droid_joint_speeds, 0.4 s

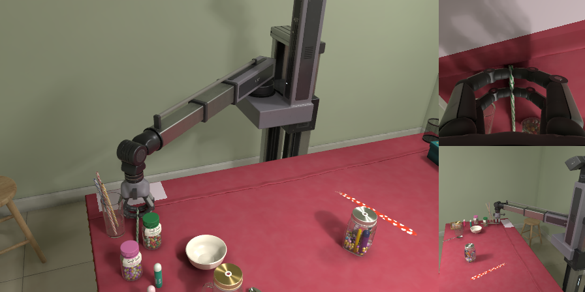R joints -39 201 243 0 -90 -129, 769 581 755, 0 0 -100, -98 20 0, 1, tips 18 -9 130, 18 8 130, -18 8 130, -18 -9 130. Torso joints 671. Camera 901 1667 1648, -31 -81 -50, -94 35 3

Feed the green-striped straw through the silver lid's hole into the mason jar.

[0.03, -0.019, -0.019, 0.00, 0.00, -0.03, 1.00, 0.000, 0.000, 0.000, 0.000, 0.000, 0.000, 0.000, 0.000, 0.000, 0.000, 0.000, 0.000, -0.001]
